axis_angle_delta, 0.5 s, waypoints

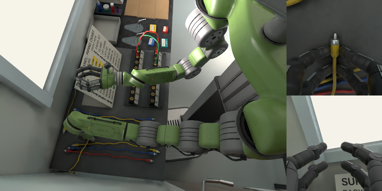R 587 -138 1112, 99 -7 9, -5 -98 -21, 22, tips 19 -19 147, 18 19 147, -18 19 147, -18 -19 147. L 618 53 816, 2 4 -100, -91 42 0, 11, tips 19 14 147, 18 -13 147, -18 -7 148, -18 9 148. Base. Camera 379 247 1776, -7 -38 -92, -99 12 3

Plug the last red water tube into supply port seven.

right position: 0.0 0.0 -0.1; rotation: -0.84 -0.16 0.52 0.5; gripper: 2.3; thumb: 0.0 0.0 0.0; index: 0.0 0.0 0.0; middle: 0.0 0.1 0.0; ring: 0.0 -0.1 0.0
left position: -0.2 0.0 -0.5; rotation: 0.85 -0.39 -0.36 0.4; gripper: 0.0; thumb: 0.0 -3.6 -2.4; index: 0.0 4.7 -3.7; middle: 0.0 4.7 -4.1; ring: 0.0 -4.8 -4.0
base: 0.0 0.0 0.0
